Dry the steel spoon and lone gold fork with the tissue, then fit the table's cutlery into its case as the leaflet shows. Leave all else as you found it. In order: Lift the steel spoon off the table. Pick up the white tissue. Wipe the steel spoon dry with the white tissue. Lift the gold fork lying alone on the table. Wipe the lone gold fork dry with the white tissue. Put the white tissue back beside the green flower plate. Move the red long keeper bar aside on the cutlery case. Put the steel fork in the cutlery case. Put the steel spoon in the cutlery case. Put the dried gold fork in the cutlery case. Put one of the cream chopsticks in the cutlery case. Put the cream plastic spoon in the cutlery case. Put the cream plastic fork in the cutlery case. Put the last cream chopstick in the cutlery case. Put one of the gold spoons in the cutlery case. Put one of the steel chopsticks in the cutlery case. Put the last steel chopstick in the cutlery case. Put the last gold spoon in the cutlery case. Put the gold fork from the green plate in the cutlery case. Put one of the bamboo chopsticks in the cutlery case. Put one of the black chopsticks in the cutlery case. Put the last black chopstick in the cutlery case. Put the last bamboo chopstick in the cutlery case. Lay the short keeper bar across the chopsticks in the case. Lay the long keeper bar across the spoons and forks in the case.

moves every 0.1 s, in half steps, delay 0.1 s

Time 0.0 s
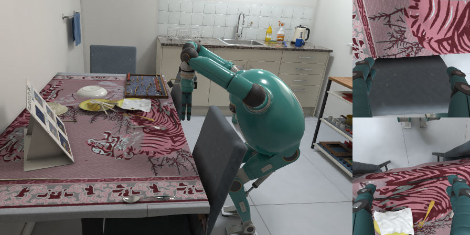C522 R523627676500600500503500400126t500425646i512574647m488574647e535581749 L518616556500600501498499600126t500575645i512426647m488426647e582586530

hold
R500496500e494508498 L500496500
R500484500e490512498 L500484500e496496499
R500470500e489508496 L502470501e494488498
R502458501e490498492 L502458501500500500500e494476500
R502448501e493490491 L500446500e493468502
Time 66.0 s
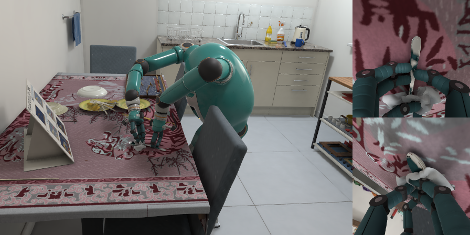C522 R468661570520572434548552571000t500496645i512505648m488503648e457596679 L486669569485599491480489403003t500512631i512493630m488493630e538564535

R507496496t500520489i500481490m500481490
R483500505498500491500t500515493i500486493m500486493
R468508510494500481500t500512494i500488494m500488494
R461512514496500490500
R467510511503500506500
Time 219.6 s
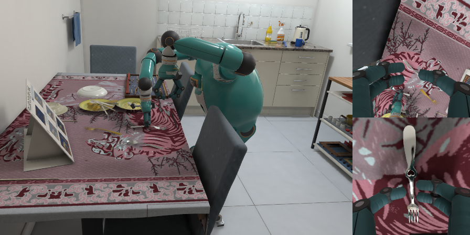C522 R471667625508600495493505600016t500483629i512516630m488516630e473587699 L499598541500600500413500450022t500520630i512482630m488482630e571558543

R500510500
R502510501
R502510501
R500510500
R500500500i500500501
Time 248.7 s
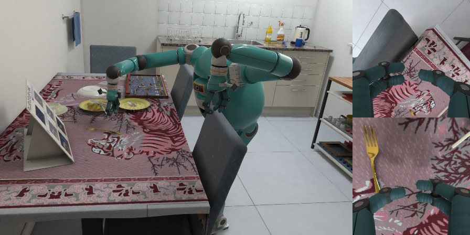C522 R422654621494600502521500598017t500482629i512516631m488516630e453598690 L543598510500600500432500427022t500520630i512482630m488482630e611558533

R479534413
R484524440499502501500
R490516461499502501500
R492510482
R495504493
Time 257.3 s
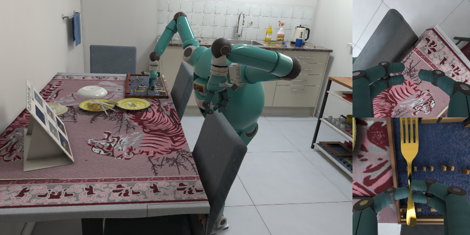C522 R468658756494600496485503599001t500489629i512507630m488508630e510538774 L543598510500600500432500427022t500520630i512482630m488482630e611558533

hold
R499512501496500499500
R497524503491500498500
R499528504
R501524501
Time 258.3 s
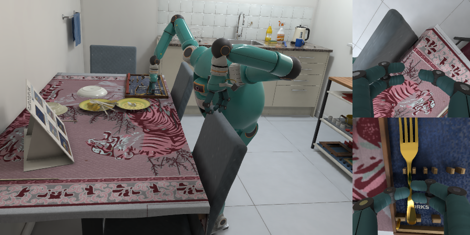C522 R468665757495600492484507598002t500489629i512507630m488508630e506543775 L543598510500600500432500427022t500520630i512482630m488482630e611558533

Rt500499500i500501500m500501500
Rt500498500i500502500m500503500
Rt500496500i500504500m500504500
R500502500t500495500i500505500m500505500
Rt500493501i500508501m500507500
Rt500497501
hold
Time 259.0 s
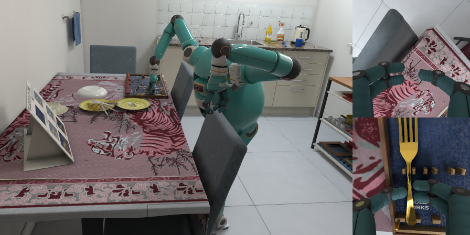C522 R468665757495600492484507598014t500483629i512513630m488514630e506543776 L543598510500600500432500427022t500520630i512482630m488482630e611558533

hold
hold
R500496500
R500492500
hold
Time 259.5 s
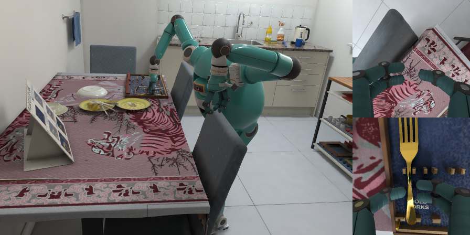C522 R468665757495600492484507598017t500482630i512516631m488516630e506543775 L543598510500600500432500427022t500520630i512482630m488482630e611558533

hold
hold
R499474499
R494446492
R481426456500500503500
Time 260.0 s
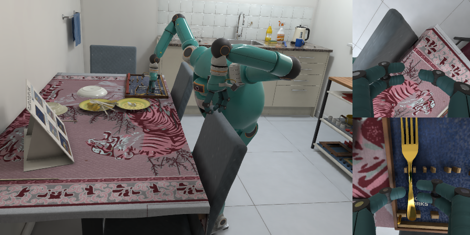C522 R468658756495600492484507598017t500482630i512516631m488516630e511539775 L543598510500600500432500427022t500520630i512482630m488482630e611558533

R465422417499498507500t500498500i500502500m500502500e524482495
R457428393499496507500
R450438382499496507500
R449452375498498509500
R447464371498498509500
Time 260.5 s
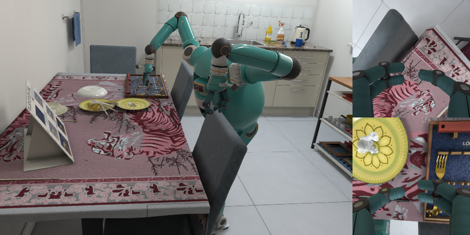C522 R456640729488599492481506598021t500481630i512518631m488518630e508539774 L543599510500600500432500427022t500520630i512482630m488482630e611557533

R447472368498496509500
R445476367498496511500
R445472370498498511500
R447466371498498509500e378634456
R450458374498496509500
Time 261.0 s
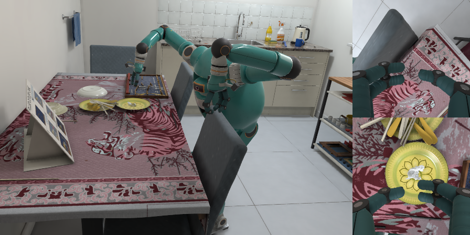C522 R442632694481598490477505597021t500481630i512518631m488518631e478567770 L543598510500600500432500427022t500520630i512482630m488482630e611558533

R450454374499496510500
R452452378500498508500
R453452376500496508500
R453452376502496510500
R453456379502496510500
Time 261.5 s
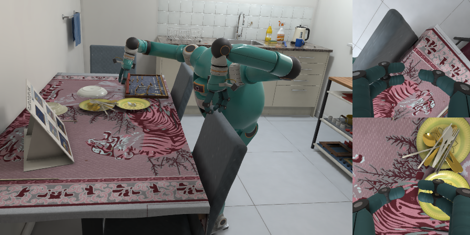C522 R429620664474596490473503596021t500481630i512518631m488518631e458583746 L543598510500600500432500427022t500520630i512482630m488482630e611558533

R458464394500496508500
R466472412500496508500
R476480440
R484488464499500504500
R492496485
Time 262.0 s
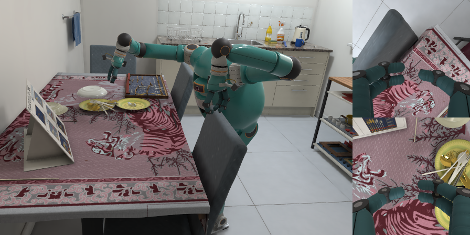C522 R420611641468594490471500596021t500481630i512518631m488518631e450582716 L543598510500600500432500427022t500520630i512482630m488482630e611558533

hold
R500500500
hold
R500500500
B501496497
B502490492
B503482487
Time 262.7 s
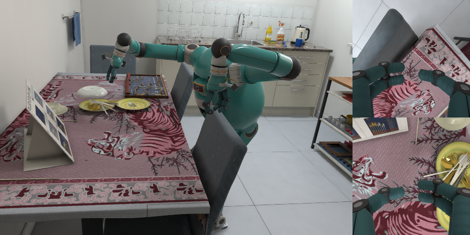C522 R419611641467594490471500596021t500481630i512518631m488518631e449582716 L542599510500600500432500427022t500520630i512482630m488482630e611558533

B504475482
B505470478
B505468476
B505467475
B505467475
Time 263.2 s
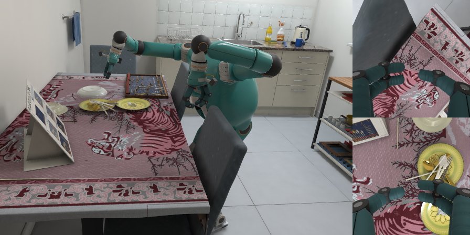C522 R409611666467594492479500598021t500481630i512518631m488518631e444582741 L521599526500600500426500432022t500520630i512482630m488482630e589558545

B505469477
B504473480
B503479484
B502486489
B501494495
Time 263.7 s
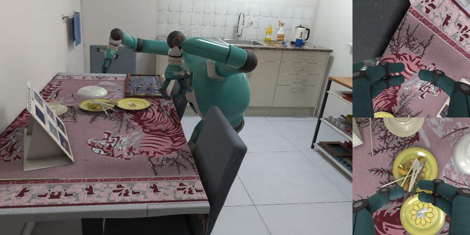C522 R401611689466594495486501599021t500481630i512518631m488518631e442582759 L503598542500600500422500438022t500520630i512482630m488482630e574558554

hold
hold
hold
hold
hold
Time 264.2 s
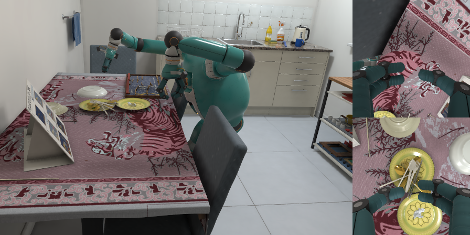C522 R401611691466594495486500599021t500481630i512518631m488518631e442582761 L502599543500600500421500438022t500520630i512482630m488482630e573558555

E488499
E462497
E428494
E399492
E387491
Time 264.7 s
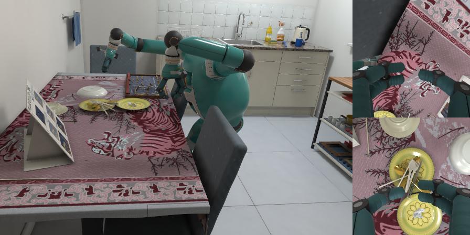C522 R401611691466594495486500599021t500481630i512518631m488518631e442582761 L501598544500600500421500438022t500520630i512482630m488482630e573558555

E394491
E421493
hold
hold
hold
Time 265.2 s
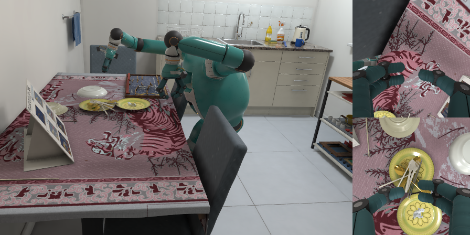C522 R401611692466594495486500599021t500481630i512518631m488518631e442582761 L501598544500600500421500438022t500520630i512482630m488482630e573558555

hold
hold
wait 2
R494516496502510496500t500502500
R485538491503520490500t500504498i500498499m500498499
R475574482505534484500t500504500i500497500m500497500
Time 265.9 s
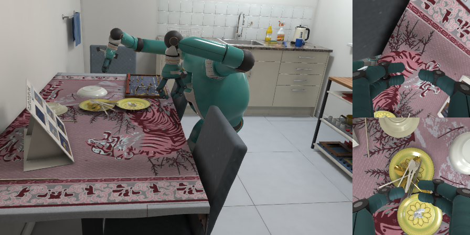C522 R400612691467594496489500599021t500481630i512518631m488518631e442582760 L501598544500600500421500438022t500520630i512482630m488482630e573558555

R466602476507546481500t500501500i500499500m500499500
R464616476509550483500t500502499i500498499m500498499
R468614478511546485500t500501500i500498500m500498500
R475598484511538489500t500500499i500499500m500499500
R481578489510528493500t500501499i500498499m500498499
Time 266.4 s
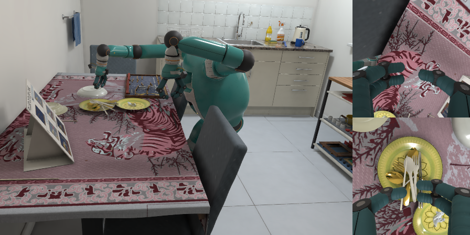C522 R391640686486598514530491595014t500485629i512515630m488515630e441593737 L501598544500600500421500438022t500520630i512482630m488482630e573558555

R487554493506518498500t500499500i500500501m500500501
R494534494502512500500t500502500i500498500m500499500
R496514498t500502500i500498500m500499500
R498504500500500500500t500500501i500499500
R500500500m500499500
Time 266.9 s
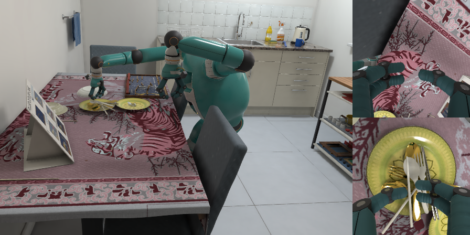C522 R389650684490598519542487590012t500486628i512514630m488515630e442596731 L501598544500600500421500438022t500520630i512482630m488482630e573558555

hold
Rm500500501
hold
R504508498
R511520489500502498500
R515526487
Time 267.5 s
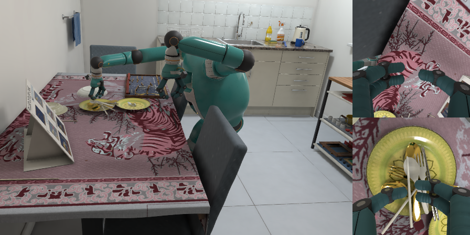C522 R389652684491598519542487590012t500485629i512513630m488514631e442597730 L501598544500600500421500438022t500520630i512482630m488482630e573558555

R510526493
R504518500
hold
R500502500
hold
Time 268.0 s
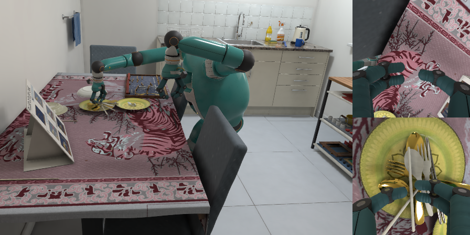C522 R391656682491598519542486590012t500485629i512513630m488514631e443599730 L501598544500600500421500438022t500520630i512482630m488482630e573558555

hold
R500506500
R500512502
R498514504
R498510502
hold
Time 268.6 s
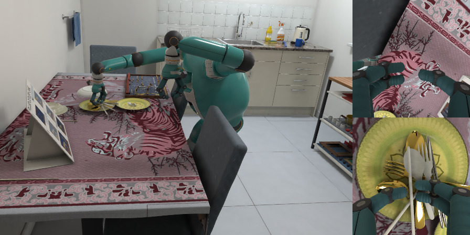C522 R391659683492598519542486590012t500485629i512513630m488514631e443600730 L501598544500600500421500438022t500520630i512482630m488482630e573558555

R500502500
Rt500504500i500496500m500496500
Rt500505500i500495500m500495500
Rm500495500
Rt500504500i500495500m500495500
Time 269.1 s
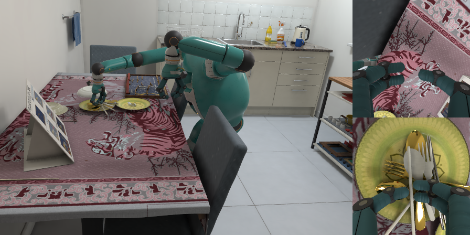C522 R391659683492598519542486590004t500489629i512510630m488510631e443601730 L501598544500600500421500438022t500520630i512482630m488482630e573558555

Rt500504500i500495500m500495500
Rt500499500i500498500m500499500
Rt500500499i500499499m500499499
Rt500502497i500499498m500498497
Rm500498498
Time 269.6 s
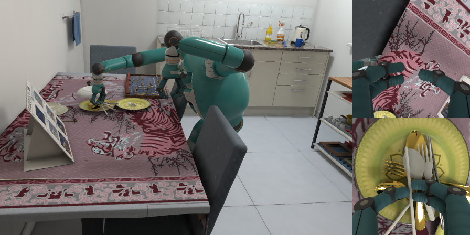C522 R391659683492598519542486590002t500489630i512508631m488508631e443601730 L501598544500600500421500438022t500520630i512482630m488482630e573558555

R500496500t500504498i500498499m500497499
R500492500
R500486500
R500480500i500497499
R500470500m500497498
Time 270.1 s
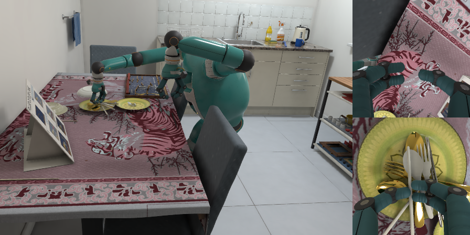C522 R391656683491598519542486590000t500490629i512508631m488508631e443599730 L501598544500600500421500438022t500520630i512482630m488482630e573558555

R500464498
R500458498
R500458500
R500472502
hold
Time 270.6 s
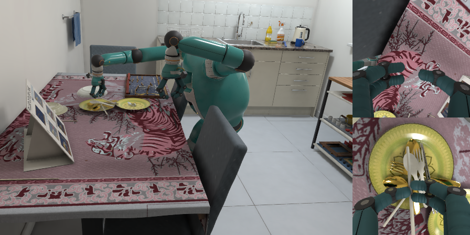C522 R391647683491598519542486590000t500490629i512507630m488507630e442594731 L501598544500600500421500438022t500520630i512482630m488482630e573558555

hold
hold
R500500498
R500498502
R508496524500498500500
R516494553498496498500
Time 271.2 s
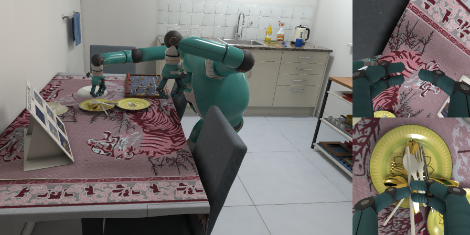C522 R391646683491598519542486590000t500490629i512507630m488507630e441594734 L501599544500600500421500438022t500520630i512482630m488482630e573558555

R526490590496492498500
R536484618496490496500e508510640
R543484631498488496500
R543486633498488496500
R543488635496488496500
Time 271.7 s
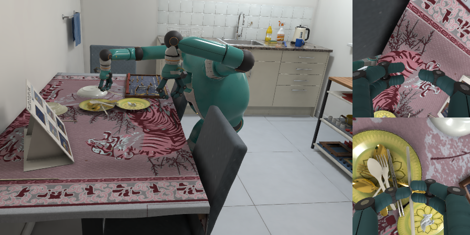C522 R400644711491598516534488593000t500490629i512507630m488507630e445595769 L501598544500600500421500438022t500520630i512482630m488482630e573558555

R543494635496488494500
R543496635498488494500
R543498635498488496500
R543498635498486496500
R543498635496486496500
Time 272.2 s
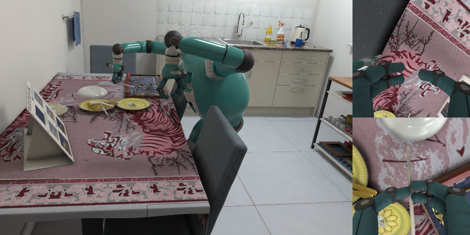C522 R412643747493599512522490597000t500490629i512507630m488507630e465584801 L501598544500600500421500438022t500520630i512482630m488482630e573558555

R543498635496488496500
R543498633498488496500m500499500
R543498635498486496500
R543498635498486496500
R543496635498488496500e568410493
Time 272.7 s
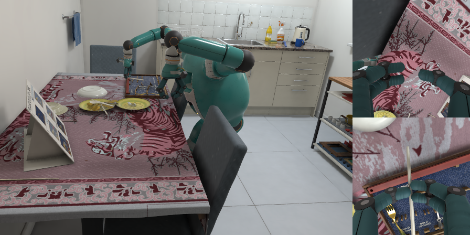C522 R424643783495600507510493599000t500490629i512507630m488507630e490556812 L501598544500600500421500438022t500520630i512482630m488482630e573558555

R543498635498488498500e556436492
R543504637496486498500
R545512635496486496500
R545524633498486496500
R543534629498486496500
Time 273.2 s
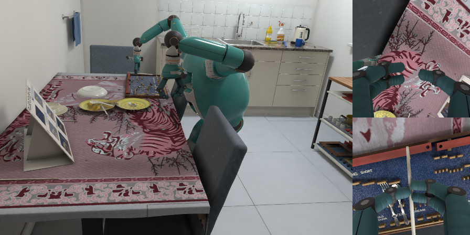C522 R436644819497600503499497600000t500490629i512507630m488507630e500546811 L501598544500600500421500438022t500520630i512482630m488482630e573558555

R543546625498488496500
R540552620498488498500
R535550604498488498500
R530542582500490498500
R522530557
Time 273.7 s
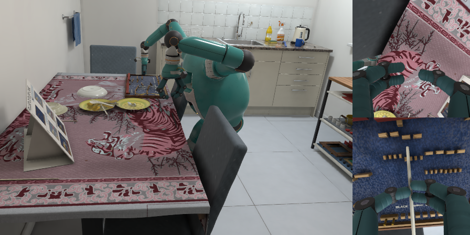C522 R446657849498600499489501599000t500490629i512507630m488507631e496556815 L501598544500600500421500438022t500520630i512482630m488482630e573558555

R512518535500496500500
R505508516
hold
R500500500502500500500
hold
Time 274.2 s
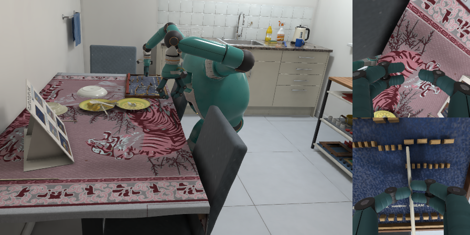C522 R448660856498600499487501599000t500490629i512507630m488507631e494559815 L501598544500600500421500438022t500520630i512482630m488482630e573558555

hold
R494506498498502504500i500497498
R488512499498502506500
R492520499
R498522500500500502500
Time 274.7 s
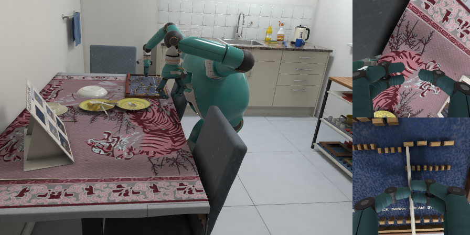C522 R447661856496600499487501599000t500490629i512507630m488507631e494560815 L501598544500600500421500438022t500520630i512482630m488482630e573558555

R502520500500500500500
R502516500500500498500
R502514500500500494500
R502514500502500494500
hold
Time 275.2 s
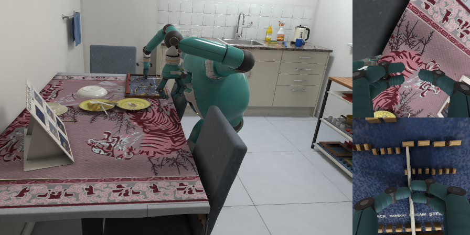C522 R447666856497600499487501599000t500490629i512507630m488507630e492563816 L502599543500600500421500438022t500520630i512482630m488482630e573558555

R500504498500500498500t500502499i500498498
Rt500501499i500499499m500500501
Rt500499500i500501500m500501500
Rt500497500i500502500m500502500
Rt500496500i500504500m500504500
